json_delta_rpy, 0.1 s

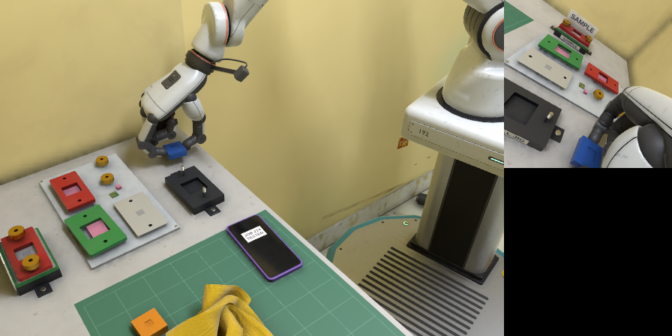R 532 -456 818, 1 -1 -100, 93 -36 1, 19, tips 24 38 154, 24 95 156, 9 61 100, -14 57 89, -30 56 81. Camera 1086 258 1449, -60 -53 -60, -66 75 0

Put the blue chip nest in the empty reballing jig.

{"arm": {"position": {"x": 3.2, "y": 6.4, "z": 12.1}, "rotation": {"roll": 0.0, "pitch": 0.0, "yaw": 0.5}, "grip": 0.03, "middle": {"middle_x": 0.0, "middle_y": 0.0, "middle_z": -1.0}, "ring": {"ring_x": 0.4, "ring_y": 0.5, "ring_z": -1.0}}}
